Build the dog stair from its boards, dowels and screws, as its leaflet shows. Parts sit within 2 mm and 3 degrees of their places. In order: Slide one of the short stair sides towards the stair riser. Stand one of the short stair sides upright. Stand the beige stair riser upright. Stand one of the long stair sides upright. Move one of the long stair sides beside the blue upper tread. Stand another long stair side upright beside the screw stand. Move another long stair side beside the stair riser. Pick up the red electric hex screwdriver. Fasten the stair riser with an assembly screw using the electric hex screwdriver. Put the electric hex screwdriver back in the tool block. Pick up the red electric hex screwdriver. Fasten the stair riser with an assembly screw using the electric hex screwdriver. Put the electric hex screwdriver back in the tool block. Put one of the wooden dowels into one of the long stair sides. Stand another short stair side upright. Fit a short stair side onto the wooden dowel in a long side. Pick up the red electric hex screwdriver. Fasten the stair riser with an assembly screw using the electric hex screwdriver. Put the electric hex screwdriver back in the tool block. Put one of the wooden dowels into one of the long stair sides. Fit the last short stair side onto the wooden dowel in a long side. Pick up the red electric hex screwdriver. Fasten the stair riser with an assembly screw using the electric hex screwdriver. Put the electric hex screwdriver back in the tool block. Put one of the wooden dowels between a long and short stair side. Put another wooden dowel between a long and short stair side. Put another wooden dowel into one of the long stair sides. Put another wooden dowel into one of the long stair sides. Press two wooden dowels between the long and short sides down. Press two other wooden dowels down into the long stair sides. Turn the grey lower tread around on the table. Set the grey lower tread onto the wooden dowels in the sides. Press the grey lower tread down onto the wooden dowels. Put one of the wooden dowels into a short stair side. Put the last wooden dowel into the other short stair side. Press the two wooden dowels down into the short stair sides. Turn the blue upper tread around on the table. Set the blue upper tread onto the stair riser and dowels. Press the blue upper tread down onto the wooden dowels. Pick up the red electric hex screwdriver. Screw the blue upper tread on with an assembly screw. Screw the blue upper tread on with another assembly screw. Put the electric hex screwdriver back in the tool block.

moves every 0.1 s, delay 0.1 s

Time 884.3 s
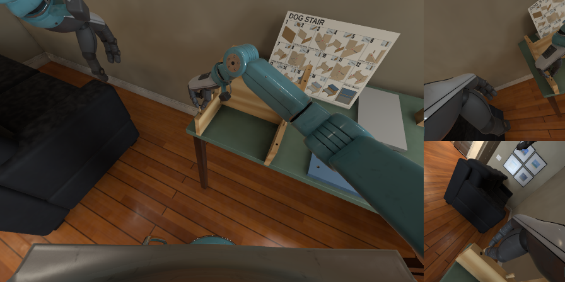C556 R494606359493600502410493543000t516537625i516556625m506545564e568571298 L445557341500600498500498400059t516491624i521417625m504417625e393548286

R500505500499500498500
R500507500499500498500
R500508500499500498500
R501506500499500499500
Rt500507498i501493498m500500501
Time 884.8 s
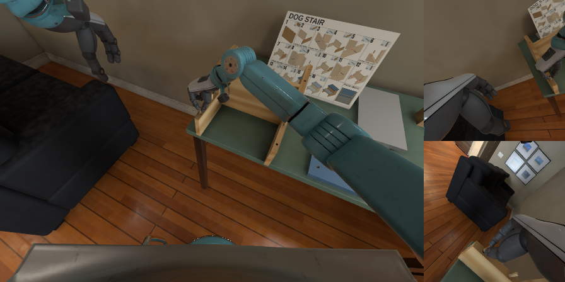C556 R494609359496600500410496543000t516537625i516556625m506545564e566571298 L445557341500600498500498400059t516491624i521417625m504417625e393548286

hold
hold
hold
R500502500
R500503500
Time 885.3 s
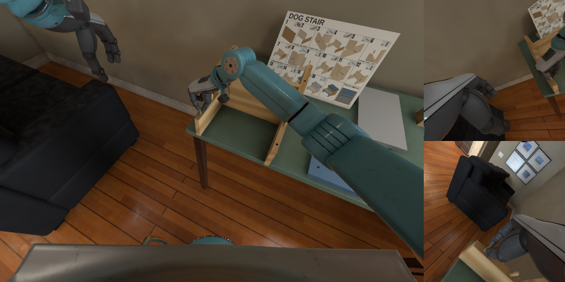C556 R494609359496600500410496543000t515537625i516556626m506545565e566571298 L445557341500600498500498400059t516491624i521417625m504417625e393548286

R500504500
R500504501
R500504501i501492497
Rt501509498i502491497m500500499
Rt501510497i502490497
R501503500t501512496i502489496m500500498
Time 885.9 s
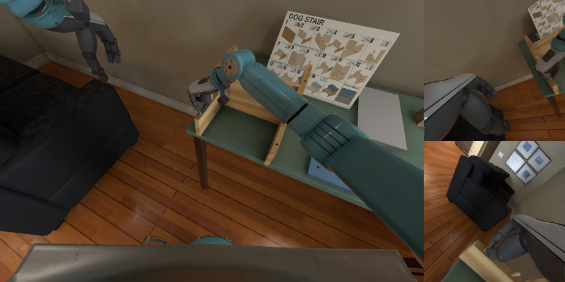C556 R494610359496600500410496543000t515537625i517555625m506545565e566571298 L445557341500600499500499400059t516491624i521417625m504417625e393548286

R501504500t501513495i502487495
Rt501514495
hold
hold
R500500500
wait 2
